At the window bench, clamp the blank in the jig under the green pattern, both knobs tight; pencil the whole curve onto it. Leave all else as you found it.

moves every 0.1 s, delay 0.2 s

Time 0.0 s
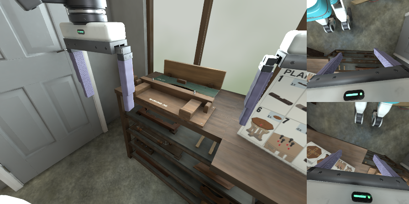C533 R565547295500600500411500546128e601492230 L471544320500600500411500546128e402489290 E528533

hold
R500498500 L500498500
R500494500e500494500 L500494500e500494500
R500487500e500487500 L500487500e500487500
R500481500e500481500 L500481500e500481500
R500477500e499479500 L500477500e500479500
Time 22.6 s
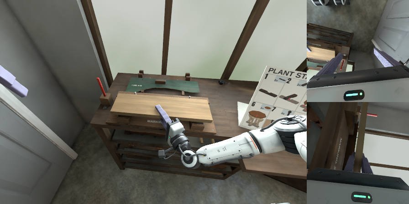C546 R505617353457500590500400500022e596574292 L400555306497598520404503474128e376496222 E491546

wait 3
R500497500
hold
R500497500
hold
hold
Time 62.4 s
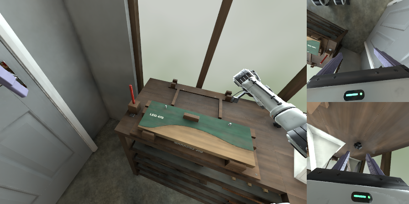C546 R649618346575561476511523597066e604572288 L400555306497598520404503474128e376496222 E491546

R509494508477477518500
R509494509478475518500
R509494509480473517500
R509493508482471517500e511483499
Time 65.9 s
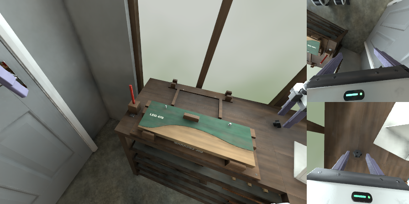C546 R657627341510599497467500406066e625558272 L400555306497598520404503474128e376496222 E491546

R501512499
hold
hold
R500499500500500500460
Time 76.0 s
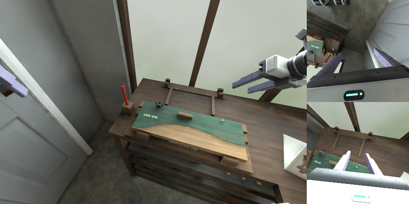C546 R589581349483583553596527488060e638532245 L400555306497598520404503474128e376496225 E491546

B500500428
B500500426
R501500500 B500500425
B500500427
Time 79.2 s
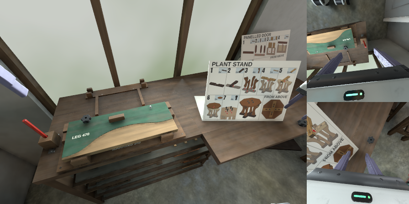C546 R668613343528594520547505412060e635546257 L400555306497598520404503474128e376496222 E491546

R525509499499509497500
R513504500
R504501501500501498500
hold
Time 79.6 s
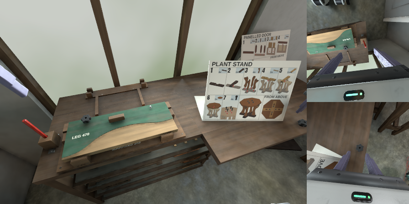C546 R683619341534593512531500405060e631552264 L400555306497598520404503474128e376496222 E491546

hold
R500499500
hold
hold
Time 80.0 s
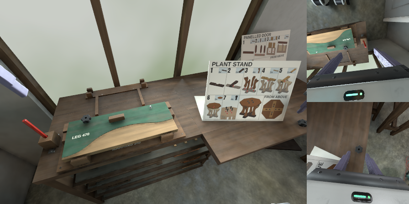C546 R683619342535593512531500405060e631553264 L400555306497598520404503474128e376496222 E491546

hold
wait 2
R506511501
R513521502
R515526502
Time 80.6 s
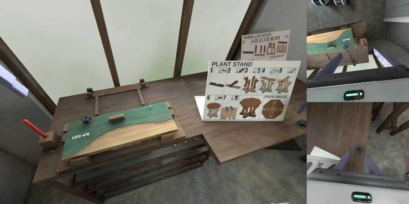C546 R683619342536593512531500405060e631552264 L400555306497598520404503474128e376496222 E491546

R513524502
R511521502
R508517502
R504510501
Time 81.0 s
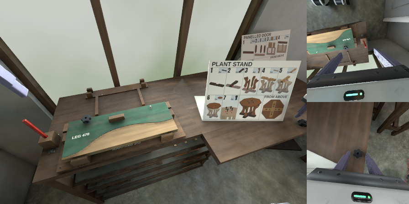C546 R690631343535593512531500405060e625558273 L400555306497598520404503474128e376496222 E491546

R502503501
hold
R500500500500500500460
R500500500500500500460
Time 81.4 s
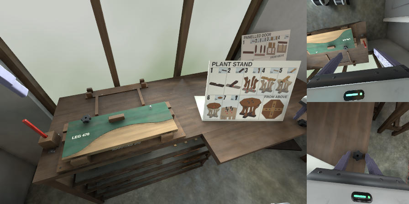C546 R691634343535593512531500405060e623558276 L400555306497598520404503474128e376496222 E491546

R500500500500500500460
R500500500500500500460
R500500500500500500465
hold
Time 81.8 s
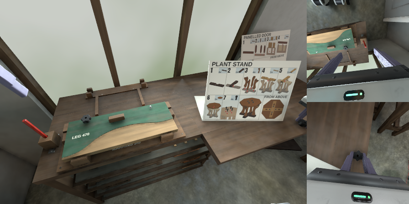C546 R691634343535593512531500405034e623558276 L400555306497598520404503474128e376496222 E491546

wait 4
R500486500
R499472500
R492465499500498501500
R482466501499495501500
R467472502497488502500
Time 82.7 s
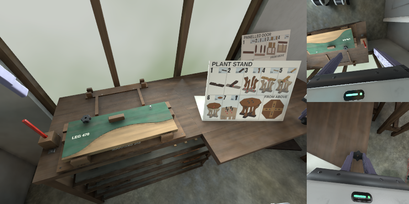C546 R690626343535593512531500405034e627555271 L400555306497598520404503474128e376496222 E491546

R453479502496481504500
R444482501495477505500e512483478
R439484501495475505500e509483483
R437485502496475505500e507484488
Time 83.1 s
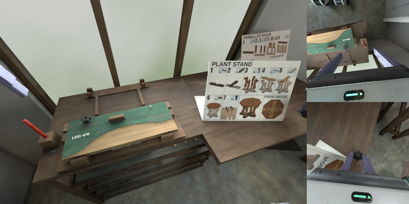C546 R677615344531594514547498412034e632551263 L400555306497598520404503474128e376496222 E491546

R437485503497475505500
R438485503497475505500
R438486503498476504500
R437490505499479503500
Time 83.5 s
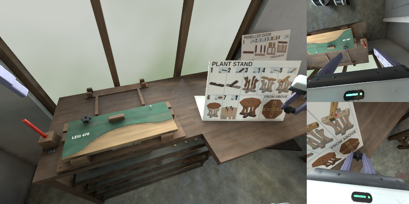C546 R651608344520596518576497435034e635544257 L400555306497598520404503474128e376496222 E491546

R436493506500482503500
R437496507501484502500
R437497507501485502500
R437498506500485502500
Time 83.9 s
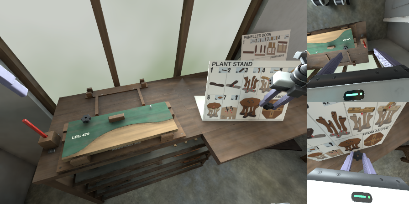C546 R620603346509597522594499465034e633547260 L400554306497598520404503474128e376496222 E491546

R437498506501485502500
R438498507501485501500
R437498506501485501500
R437498506501484502500
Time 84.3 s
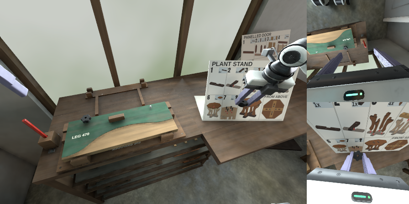C546 R593602349502597524599501487034e627555271 L400554306497598520404503474128e376496222 E491546

R437499506501484502500
R438498506502485502500
R438498507503486501500
R437498506503485501500
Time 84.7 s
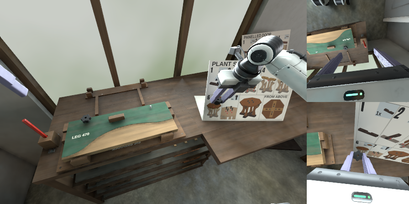C546 R565601351494597525599503511034e615562284 L400554306497598520404503474128e376496222 E491546

R437498506503485501500
R438497506504485501500
R438497506504485501500
R437498506504485501500
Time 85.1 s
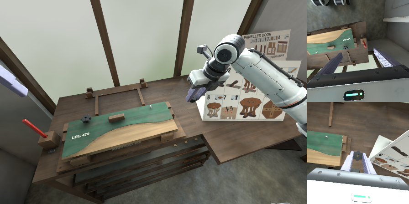C546 R537600354488595527594503533034e599565295 L400554306497598520404503474128e376496222 E491546

R438499506504486501500
R442501506504486501500
R449505505504486501500
R464514503503491501500
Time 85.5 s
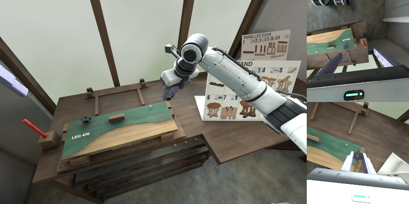C546 R513600356482594529586501551034e586565302 L400554306497598520404503474128e376496222 E491546

R480522502501496501500
R492526501
R498524500
R500515500
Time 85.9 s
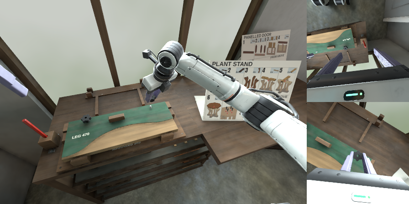C546 R496607357477593529578500563034e575568304 L400554306497598520404503474128e376496222 E491546

hold
hold
hold
hold
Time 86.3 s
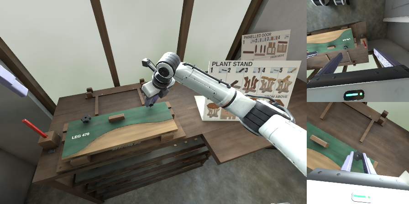C546 R496612357477593529578500563034e575569303 L400554306497598520404503474128e376496222 E491546

R500500500
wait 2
R500501499
R500503499
R500504500
R500504500
R500505500
R500505500
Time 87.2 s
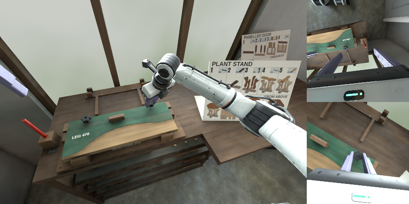C546 R496613357477593529578500563034e575570302 L400554306497598520404503474128e376496222 E491546

R500505500
R500505500
R500504500
R500500500
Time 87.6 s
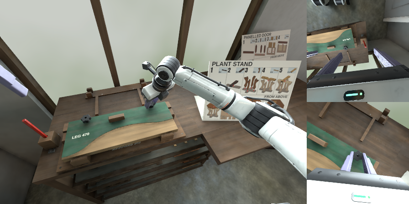C546 R496615357477593529578500563034e575571302 L400554306497598520404503474128e376496222 E491546

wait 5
R500500500500500500520
hold
hold
hold
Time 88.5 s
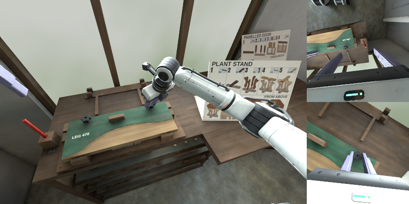C546 R496616357477593529578500563037e575571302 L400554306497598520404503474128e376496222 E491546

R500499500 L500500500500500500460
R502490497 L500502499500496499460
R505479494 L500504499500491498460
R500472493498499498500 L499506498500486497500
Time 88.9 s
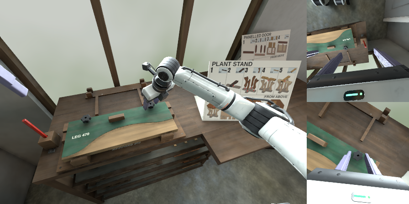C546 R496615357477593529578500563054e575571302 L400554306497598520404503473128e376496222 E491546

R492470494495498495500 L499508497499480496500
R480473497491496492500 L498512496499474495460
R472477499488495489500e447458518 L498514495500469494467
R473481499489496490500e449459512 L498514495500468494500
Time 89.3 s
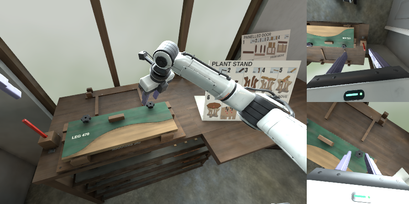C546 R493602354482596521576500565054e568562307 L400558305497598518417508444088e376496222 E491546

R480485500493497493500e461469505 L498514495499468494500
R490493500496498496500e478483501 L500512496499472495500
Re493492501 L500510496500477496500
R500500501 L500507497500483497500
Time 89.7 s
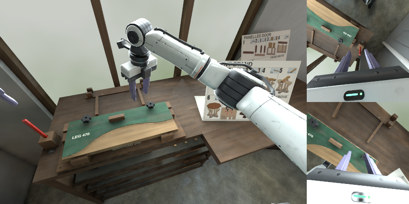C546 R484596354493599508572499569054e551548310 L399565303498599516452513413055e376495221 E491546

L500505498500488498500
R500500500 L500502499500493499500
hold
R500500500 L500500500
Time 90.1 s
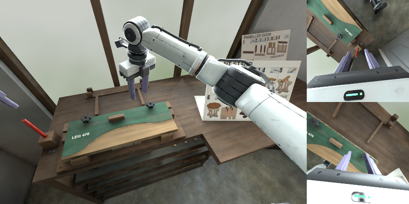C546 R484595354493599509572499569054e550547310 L399567302498599516470515406055e376495220 E491546

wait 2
B500500492
B500500476
L501500501 B500500461
R502500501 B500500458
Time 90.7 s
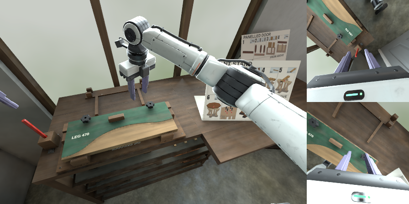C546 R484595354493599509572499569054e552547310 L399567302498599516471515406055e376495222 E491546

B500500467
B500500485
R498500499 L498500499
hold
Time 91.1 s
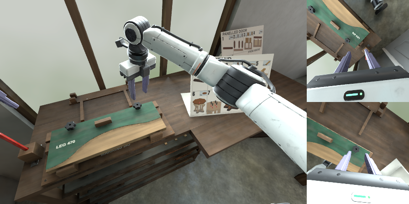C546 R484595354493599509572499569054e551547310 L399567302497599516471514405055e376495220 E491546

hold
hold
E502500
E516500
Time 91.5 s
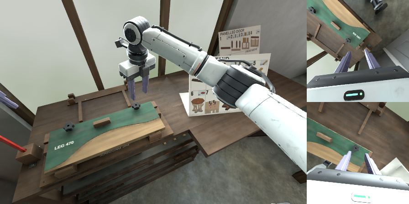C546 R484595354493599509572499569054e551547310 L399567302498599516471515405055e376495220 E491546

E539500
E556500
E554500
hold
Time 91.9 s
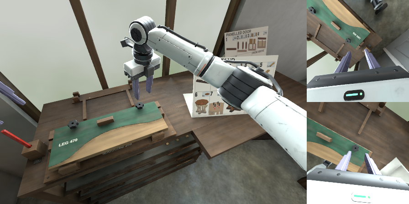C546 R495595355494599509578499562054e558547305 L406567311499599516462515409055e376495232 E497546

hold
hold
hold
hold
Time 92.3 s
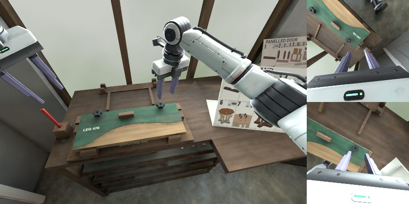C546 R515595355495599510587499549054e569547296 L420567324502599516449515415055e377495251 E506546

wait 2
R495510502497499499500 L500501501500496500500
R490520503494498497500 L501503501500492499500
R488523504493497497500 L502506502499487498500
R490520504495498497500 L502507503499481498500
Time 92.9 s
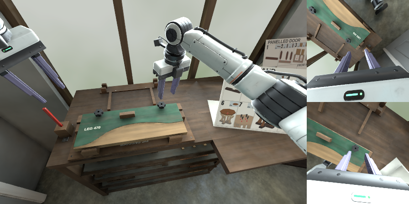C546 R514598355496600507587500550054e563547296 L420567325501599516452515414055e378495251 E506546

R495512502497499498500 L504508505499475497500
L505510505499470496500
L505513506498464496500
R500500500 L506514507498459495500
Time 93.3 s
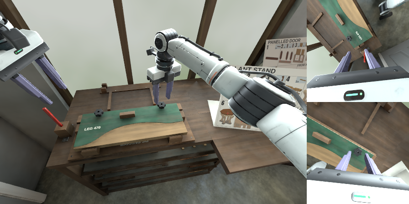C546 R511605356500600499585500552054e554546296 L421570326500599515482515403055e382491254 E506546

L507516508499454494500
L507517508499451494500e512497516
L507517508498449494500e504508519
L508518509498448494500e501512519
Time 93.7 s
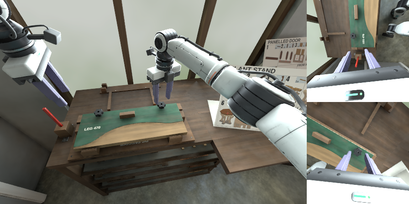C546 R510605356500600500585500552054e554546296 L424576329499599512537512408055e387487259 E506546

L508518509498448494500e503510517
L508517509499448494500e504509516
L508517509499448496500e504510517
L507518509499448498500e504513518
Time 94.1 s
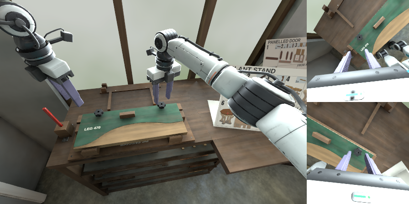C546 R510605356500600500585500552054e554546296 L427584333500600508592503460055e390490268 E506546

L507518509499448498500e505513518
L507518508499448498500e508509517
L507517508499449498500e508510517
L508517509499450498500e510509516
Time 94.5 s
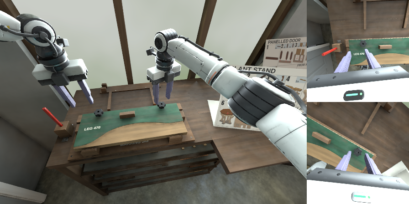C546 R510605356500600500585500552054e554546296 L430592337499600506593499537055e392495276 E506546

L507516508499454498500e511507514
L507514507499458498500e508508512
L506512506499464499500e507507510
L504510505499470499500
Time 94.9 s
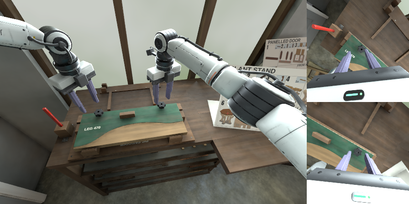C546 R510605356500600500585500552054e554546296 L434600341498600502537499593055e397500284 E506546

L504508504500476499500
L503506503500481499500e502505505
L502504502500487499500e498508504
L500503502500492500500e497506502
